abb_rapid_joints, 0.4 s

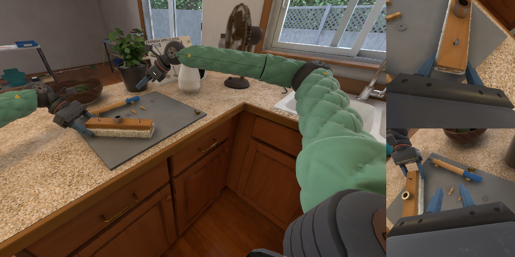R joints 100 60 -91 103 -72 46 -15, 858 -251 147, 46 63 -63, 81 -58 0, 40. L joints 87 30 -86 83 -45 79 -78, 803 -22 28, -45 -61 -66, -80 59 0, 65. Torso joints 539. Base. Camera 137 -51 405, 68 -46 -57, -55 -83 0
T_ROB_R: MoveAbsJ [100.0,60.4,-91.3,103.4,-71.8,45.6,-15.4], vmax, fine, tool0;
T_ROB_R: g_MoveTo 39.6;
T_ROB_L: MoveAbsJ [87.4,30.2,-86.4,83.3,-45.4,78.6,-77.7], vmax, fine, tool0;
T_ROB_L: g_MoveTo 65.0;
Set_torso [538.5];
Set_base [0.0,0.0,0.0];

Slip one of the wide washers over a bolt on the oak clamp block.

T_ROB_R: MoveAbsJ [93.8,59.7,-87.8,91.7,-64.0,47.2,-31.1], vmax, fine, tool0;
T_ROB_L: MoveAbsJ [87.0,30.2,-86.5,83.3,-45.5,78.4,-77.9], vmax, fine, tool0;
T_ROB_L: g_MoveTo 54.9;
Set_torso [544.9];
